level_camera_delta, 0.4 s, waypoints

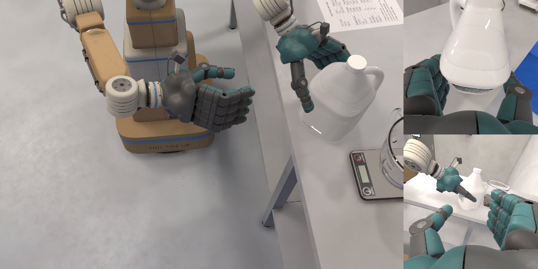R 69 775 547, 96 20 21, 25 -20 -95, 90, tips 0 -59 180, 43 57 184, 14 57 184, -14 57 184, -43 57 184. L 333 875 638, 60 60 -53, -63 -4 -77, 139, tips 0 92 180, 43 -73 188, 14 -73 188, -14 -73 188, -43 -73 188. Camera 1852, -1 88 48, 100 1 0

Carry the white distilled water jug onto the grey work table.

R500499500500499501501t500500500i500500500m500500500r500500500l500500500 L500503502502503499505t500503500i500497500m500497500r500497500l500497500
